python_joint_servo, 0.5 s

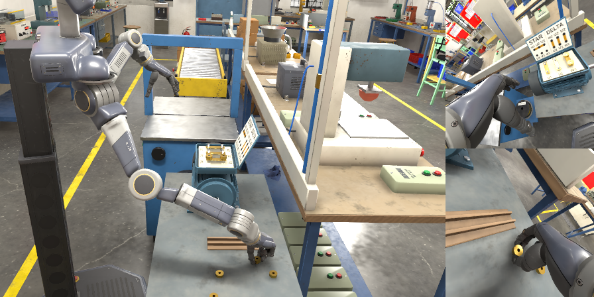R joints 55 45 -46 30 71 -50 -71, 535 -475 756, 0 0 -100, 94 34 0, 20, tips 15 30 124, 24 65 126, 6 64 125, -10 40 65, -21 40 58. L joints -88 81 51 130 -85 -96 -36, 351 88 1182, 0 0 -100, -100 0 0, 96, tips 15 12 123, 21 -106 124, 4 -106 125, -13 -107 122, -28 -104 102. Torso joints 660. Base. Camera 10 -1350 1631, 36 83 -42, 93 -37 5
right.servo_j([0.959, 0.784, -0.804, 0.530, 1.233, -0.879, -1.245])
right.gripper.move(0.020)
right.move_thumb(0.015, 0.030, 0.124)
right.move_index(0.024, 0.065, 0.126)
right.move_middle(0.006, 0.064, 0.125)
right.move_ring(-0.010, 0.040, 0.065)
right.move_little(-0.021, 0.040, 0.058)
left.servo_j([-1.543, 1.419, 0.887, 2.269, -1.485, -1.683, -0.622])
left.gripper.move(0.096)
left.move_thumb(0.015, 0.012, 0.123)
left.move_index(0.021, -0.106, 0.124)
left.move_middle(0.004, -0.106, 0.125)
left.move_ring(-0.013, -0.107, 0.122)
left.move_little(-0.028, -0.104, 0.102)
torso.move(0.660)
base.move(0.000, 0.000, 0.000)

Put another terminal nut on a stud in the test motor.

right.servo_j([0.999, 0.787, -0.870, 0.592, 1.242, -0.891, -1.192])
right.gripper.move(0.005)
right.move_thumb(0.016, 0.040, 0.122)
right.move_index(0.023, 0.060, 0.124)
right.move_middle(0.006, 0.059, 0.124)
right.move_ring(-0.010, 0.040, 0.059)
right.move_little(-0.021, 0.040, 0.055)
left.servo_j([-1.544, 1.417, 0.889, 2.271, -1.484, -1.682, -0.622])
